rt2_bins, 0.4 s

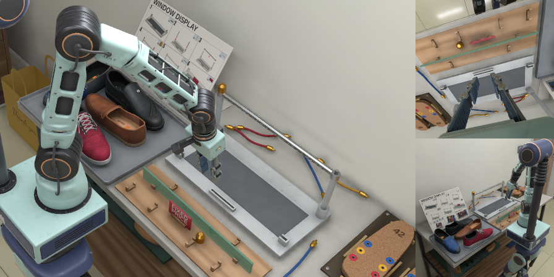R 378 -200 186, 24 1 -97, 0 100 1, 34. Base. Camera -500 -941 1380, 55 48 -68, 72 -69 10

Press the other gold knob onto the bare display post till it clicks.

0 79 86 81 127 110 127 191 128 128 128
